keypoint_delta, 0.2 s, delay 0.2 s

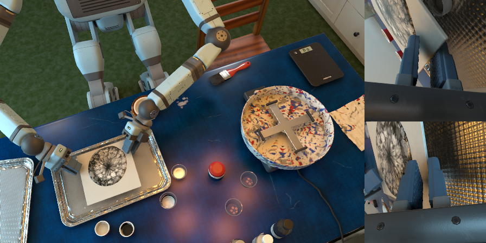R -404 1106 399, 77 56 -31, -64 74 -23, 11. L -212 1105 476, -46 58 -67, 62 75 23, 17. Camera 1160, -1 88 47, 100 1 0

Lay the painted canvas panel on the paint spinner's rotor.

R501500501504495501499502499 L497500499500499500505506502
